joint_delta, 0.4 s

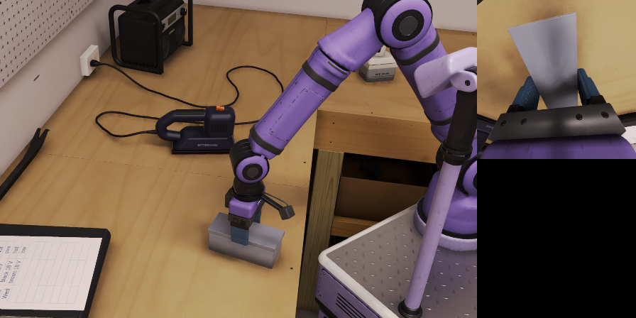R joints -71 31 -5 115 4 35 31, 445 422 70, 0 -2 -100, -53 85 -2, 65. Camera -393 1103 986, 66 -51 -56, -59 -81 5

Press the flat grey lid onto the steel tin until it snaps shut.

R507500506507506482492490
